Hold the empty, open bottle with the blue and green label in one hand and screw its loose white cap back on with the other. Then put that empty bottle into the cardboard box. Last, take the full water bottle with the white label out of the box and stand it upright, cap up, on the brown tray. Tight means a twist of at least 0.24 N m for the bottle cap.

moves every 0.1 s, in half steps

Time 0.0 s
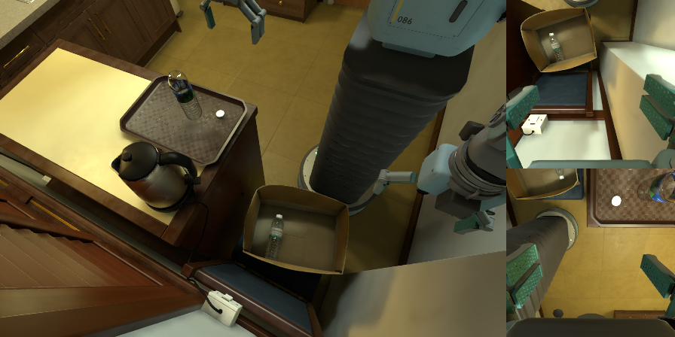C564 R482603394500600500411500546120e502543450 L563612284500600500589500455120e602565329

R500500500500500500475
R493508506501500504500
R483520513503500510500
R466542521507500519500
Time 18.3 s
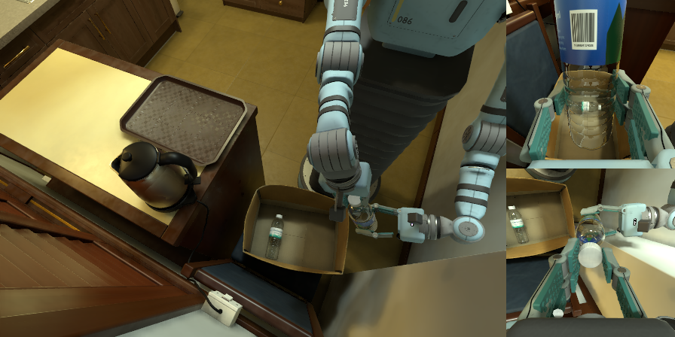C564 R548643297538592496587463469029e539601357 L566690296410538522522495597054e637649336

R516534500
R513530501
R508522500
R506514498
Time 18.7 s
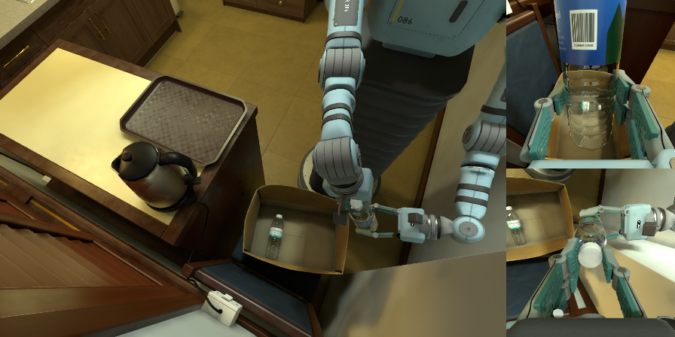C564 R551648297538592496587463469029e541605357 L566690296410538522522495597054e637649336

R504510499
R502506501
R502506501
R504508501
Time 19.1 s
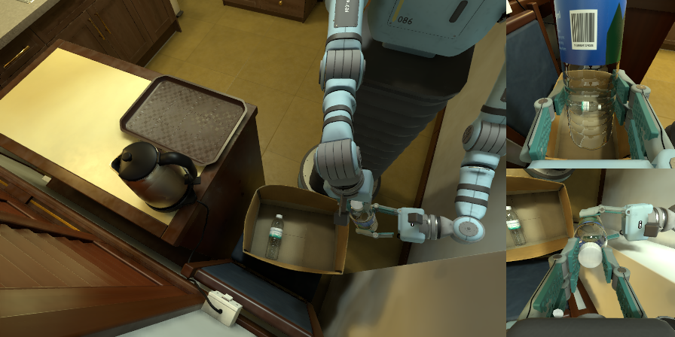C564 R551650297538592496587463469029e541606357 L566690296410538522522495597054e637649336

R504508499
R504508499
R504508501
R504508501
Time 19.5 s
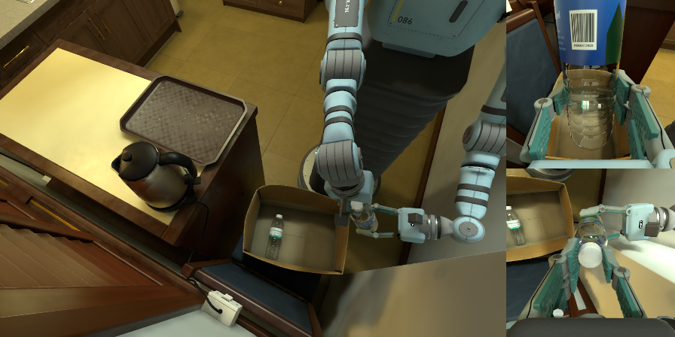C564 R551650297537593496588463469029e541606357 L566690296410538522522495597054e638649336

hold
hold
R501500502
R496492501
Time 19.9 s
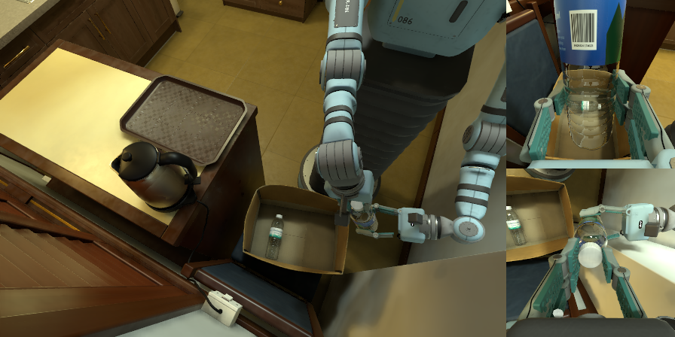C564 R551650297538593496588463469029e541606357 L566690296410538522522495597054e638649336

R494490502
R494490502
hold
hold
hold
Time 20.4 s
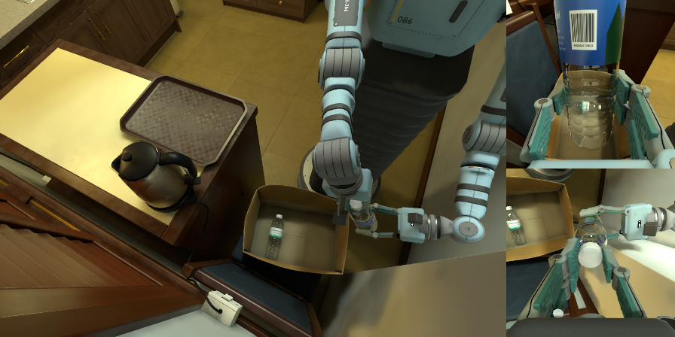C564 R550649297538592496587463469029e541605357 L566690296410538522522495597054e637649336

R500502500
R501504498
R502504499
R502504499
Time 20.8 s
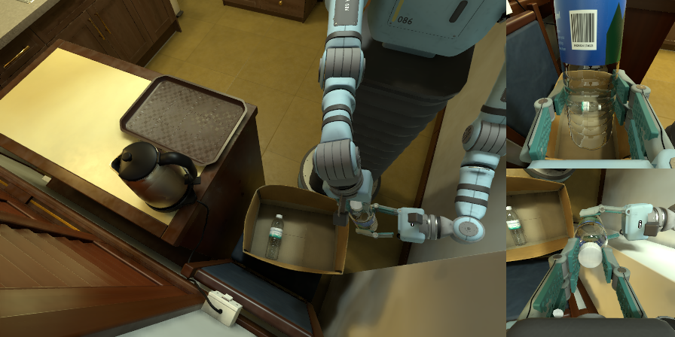C564 R551649297538592496587463469029e541605357 L566690296410538522522495597054e637649336

R502506499
R502506499
R502506501
R502506501
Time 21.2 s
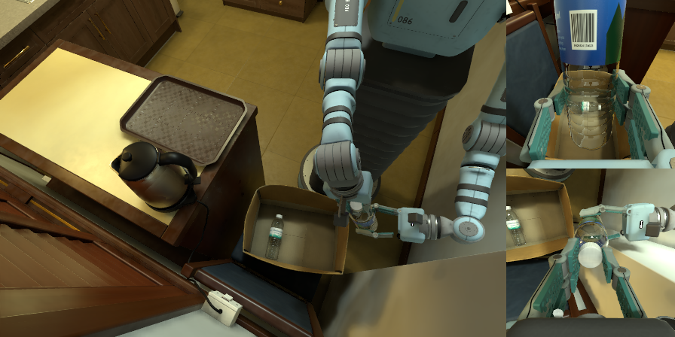C564 R551651297538592496587463469029e541606357 L566690296410538522522495597054e637649336

R502504501
R502504499
hold
R500500500
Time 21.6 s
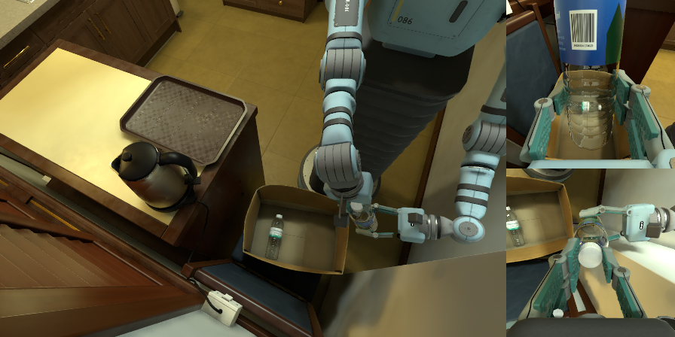C564 R552651297538592497587462469029e541606357 L566690296410538522522495597054e637649336

hold
hold
R502504499502508499500
R502506499508522500500
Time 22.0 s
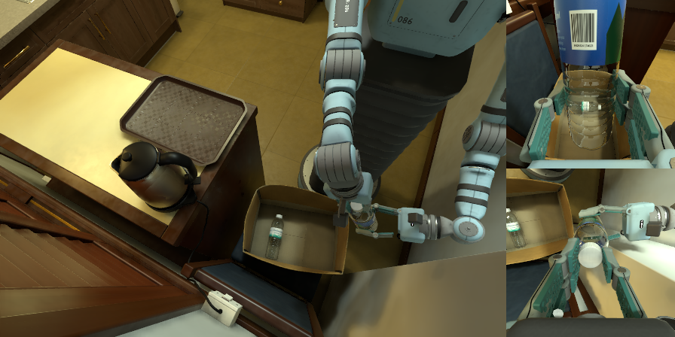C564 R552652297538592496587463467029e541606357 L566690296410538522522495597054e637649336

R502506499518544499500
R502504499526564497500
R502504499532582498500
R502504499539596498500
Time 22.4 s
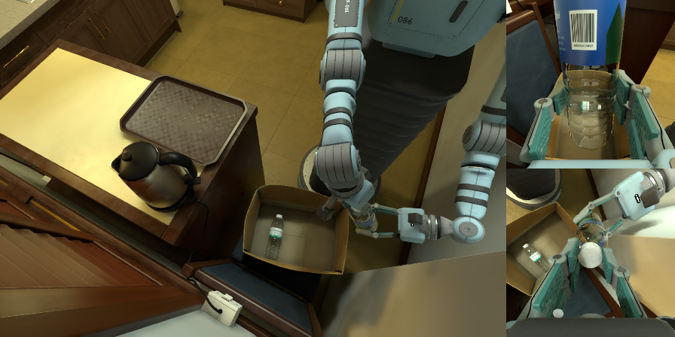C564 R552652297538592496556474421029e541606357 L566690296410538522522495597054e637649336

R502504499540600496500 L498496501498498501500
R502504499542604495500 L498496501498496501500
R500506500542604495500 L498498501496494501500
R502506499543604497500 L498498501496490501500
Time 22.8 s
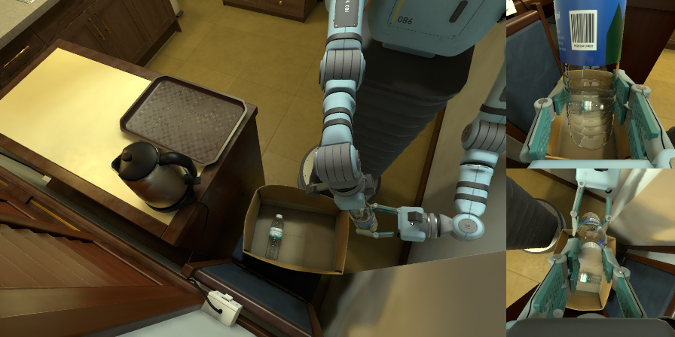C564 R551652297538592496485502401029e541606357 L566690295410539518518496598054e638650338

R502504499543602497500 L498498501494488502500
R502504499542602495500 L500498500494488502500
R502504499540602496500 L500498500494486500500
R500504500542602495500 L498498501492484502500
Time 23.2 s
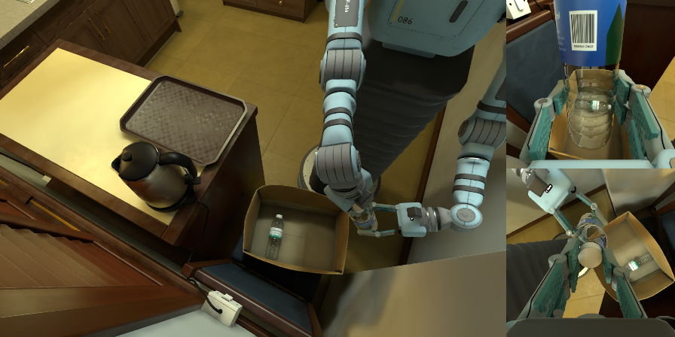C564 R552652297538592496423529443029e541606357 L566690295408539507508500600054e641655344

R501504502542602495500 L499496502492484502500
R501504502542602495500 L499496502492484502504
R502504501542602495500 L500498500492482502500
R502504499543602497500 L500498500492482502500
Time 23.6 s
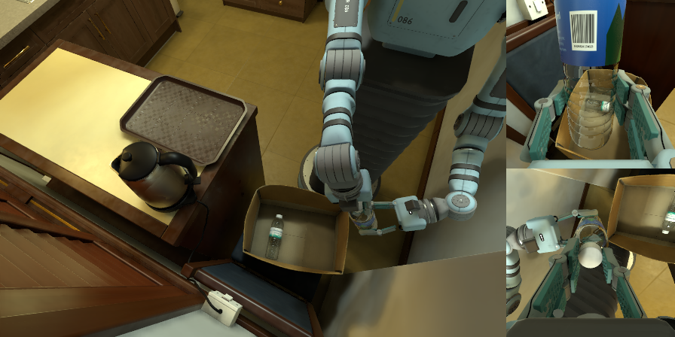C564 R552652297538592496410538520029e541606357 L566690295408539493495506600054e643659352

R502504499543602497500 L500498500492482502500
R502504499540604496500 L498498501492482502504
R500504500540604496500 L498498501492482502500
R500504500542604495500 L498498501492484502500
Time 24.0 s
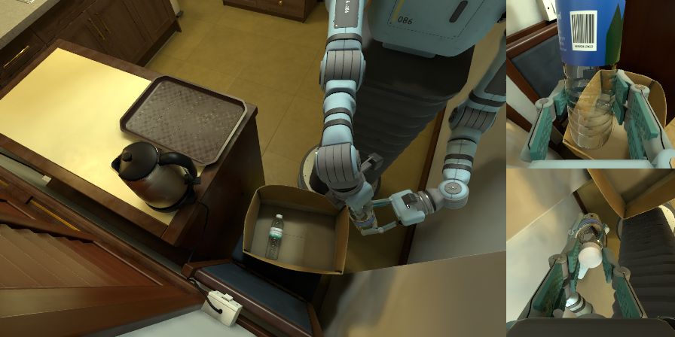C564 R552652297538592496453523585029e541607358 L566690295410537479482511598052e644662360

R502504499540600496500 L500498500492484502500
R502504499542602495500 L500498500492484502500
R502502499542602495500 L500498500494486502500
R502502499540602496500 L500498500494488502500
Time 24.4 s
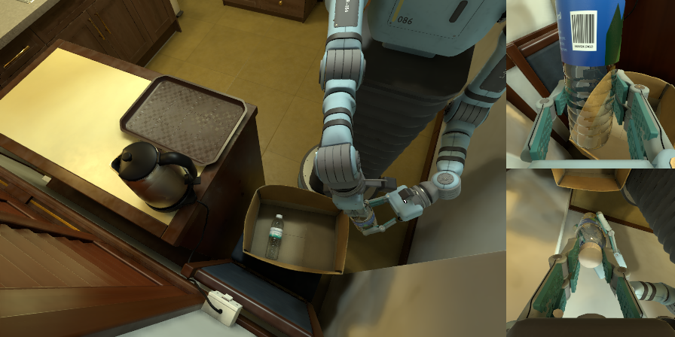C564 R552652297538592497515497599029e541606357 L566690295412536468472515595052e643663366

R502504499543602497500 L500498500494490502500
R502504499542602495500 L500498500496492501500
R502502499538594496500 L498498501498494501500
R502502501532582498500
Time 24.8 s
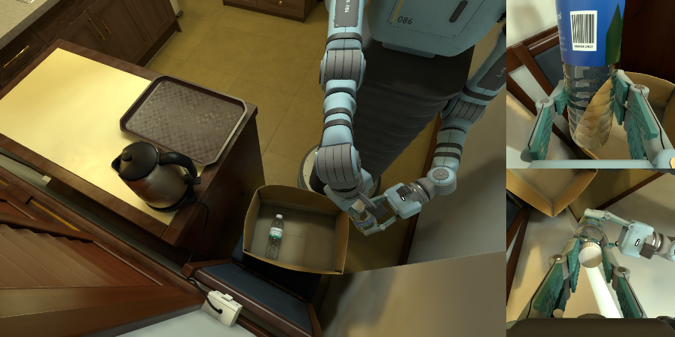C564 R552652297538592497579469553029e541606357 L566690295414534462466518592052e642663370

R502502499528570497500 L500498500498498501500
R502504499522556496500
R500502500516542498500
R500502500512530499500
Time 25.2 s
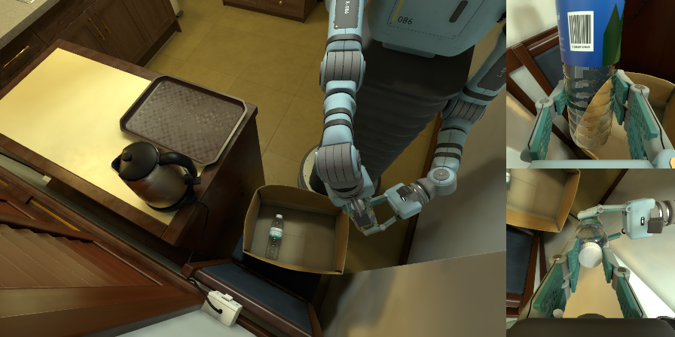C564 R552652297538592496591463518029e542607358 L566690295414534462467518593053e643663370

R500502500508520500500
R500502500506514500500
L501500502
hold
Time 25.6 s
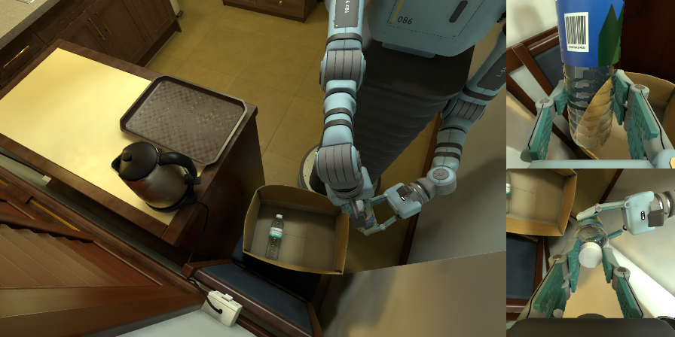C564 R552653297538592496592462510029e542607357 L566690295414534462466518592052e642664370

hold
hold
L500498500500498500531
hold
R500500500500502500500
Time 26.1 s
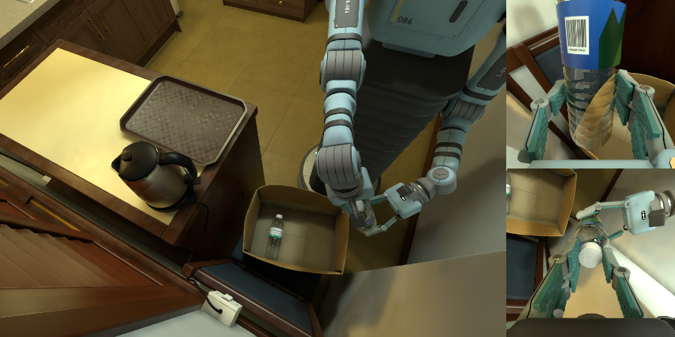C564 R552653297538592496592462509029e542607357 L566689295414534462466518592060e642664370

hold
hold
hold
L507498502
L519494508
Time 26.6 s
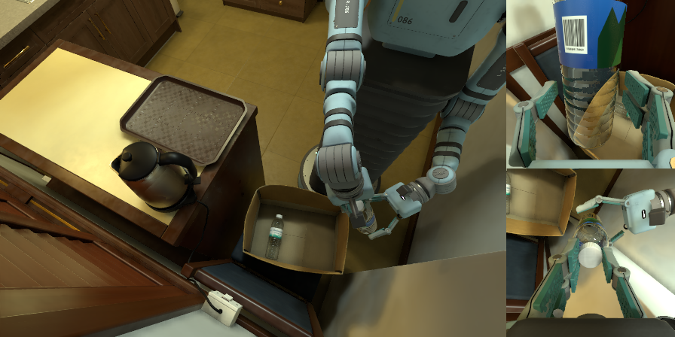C564 R552653297538592496592462509029e542607358 L566689295414534461465518592083e643664371

L539488517
R501500502498496501500 L560480524502502501500
R499500502495486503500 L579480525508508500500
R492500502492472508500 L588486520518518499500
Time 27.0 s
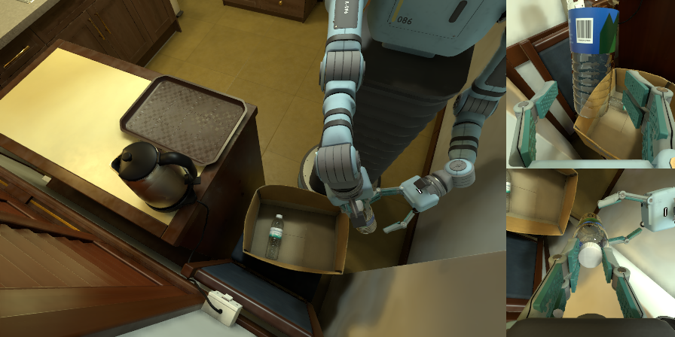C564 R552653297538593496592463514029e542607358 L578686299414536464467516593083e656664373

R486502504487458512500 L582492512525522500500
R480504503483444515500 L565496502523518500500
R476506504482436517500 L538498496516512500500
R474504505484432517500 L514498498
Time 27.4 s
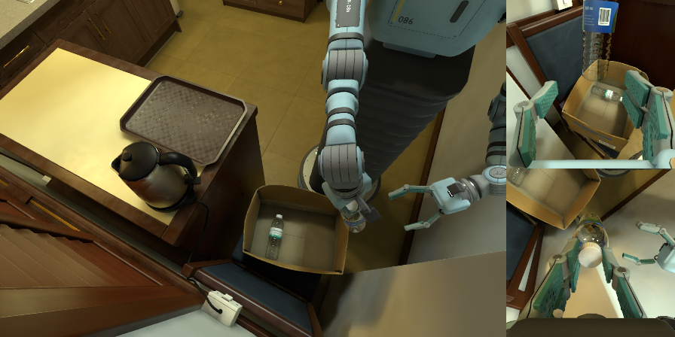C564 R548654297529596498582476552029e542606357 L592685300411540481479501598083e671659365

R475504507486430516500
R475502507486432516500
R474502505488432516500 L501500502
R476504502489430515500
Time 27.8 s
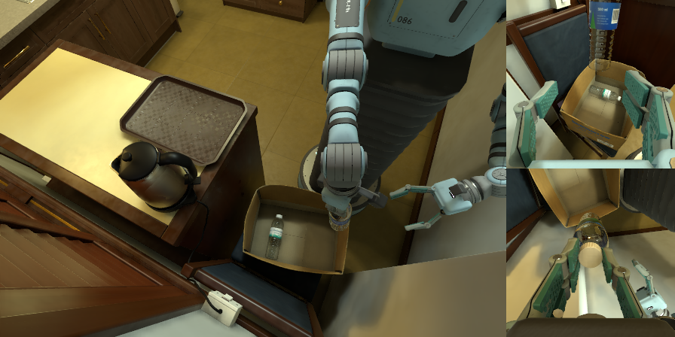C564 R542655299518598500547491588029e543606357 L592685301411541482480500598083e671659364

R476504502489430515500
R473504501491430515500
R471504501493430514500
R471502501496434516500
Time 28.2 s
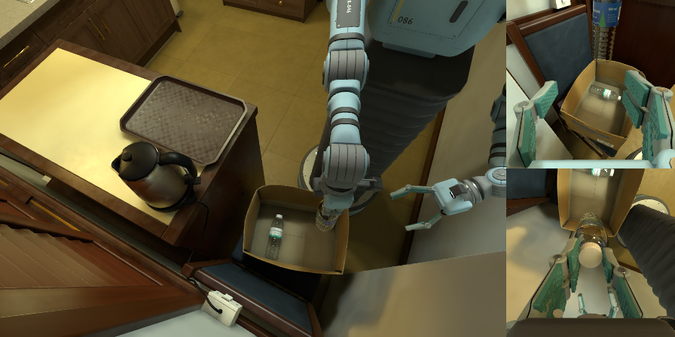C564 R537656299507600500498500600029e543607357 L593685300411541482480500598083e672659364

R478502502497444513500
R485502500498462509500
R492500500499478504500
hold
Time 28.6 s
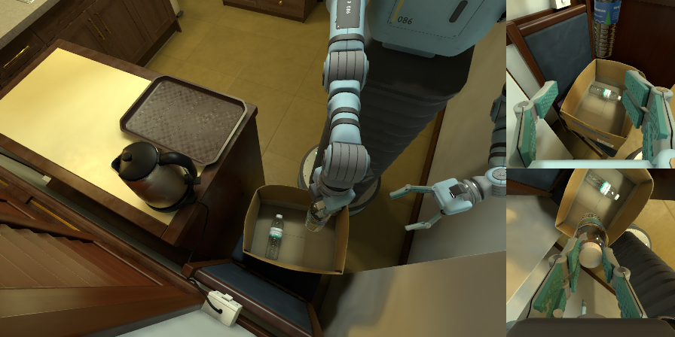C564 R533656299501600500467500594029e543607357 L593685300411541482480500598083e672659364

R498500501501498502500
hold
hold
hold
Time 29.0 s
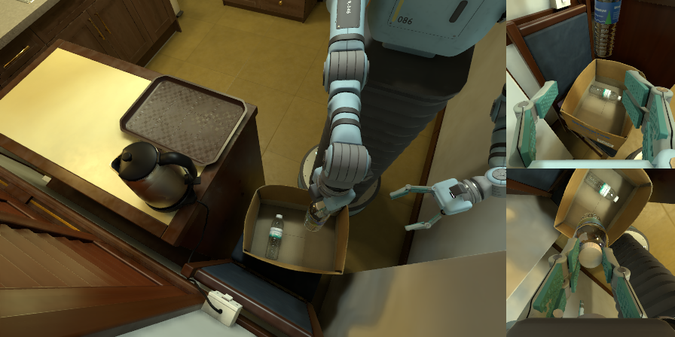C564 R533656299500600500466500594029e543607357 L593685300411541482480500598083e672659364

R500502500 L500502500
R500506500e500510500 L500506500e500508500
R500512500e500518500 L500514500e500516500
R501522502e500526500 L500522500e502522499
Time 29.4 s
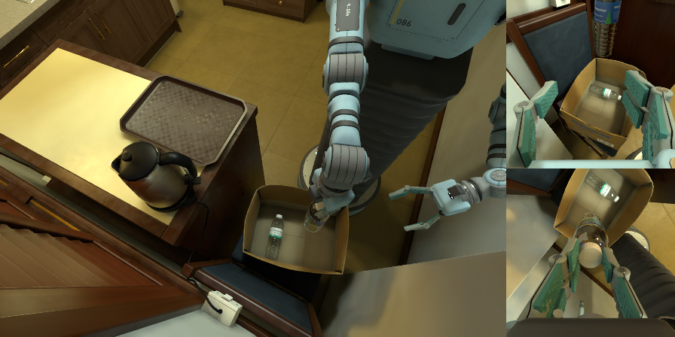C564 R533658299500600500466500594029e543609357 L593687300411541482480500598083e671660364

R500526500e500528500 L500526500e500528500
R500532500e500534500 L500530500e502534499
R500538500e500542500 L500538500e502542499
R500542500e500546500 L500544500e500544500
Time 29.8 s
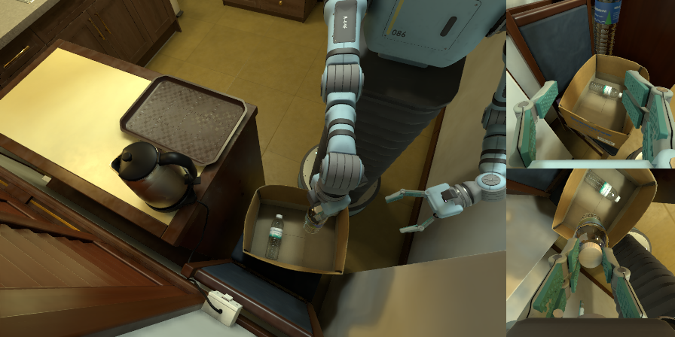C564 R533666299500600500466500594029e543616357 L593695300411541482480500598083e671667364

R500550500e500548500 L500550500e498546501
R500556500e501550502 L500556500e497546503
R500550500e500548500 L500550500e498544501
R500542500e500544500 L500542500e500542500
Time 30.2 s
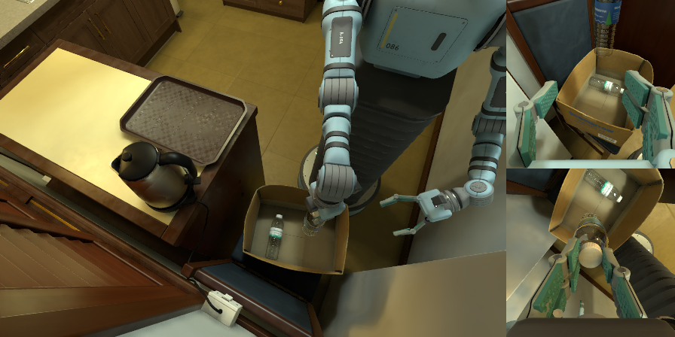C564 R533676299500600500466500594029e543626358 L593705300410541482480500598083e671677365

R500540500e500542500 L501540502e500542500
R500540500e500544500 L501542502e500542500
R500540500e500544500 L500542500e500542500
R500544500e500544500 L500542500e500542500
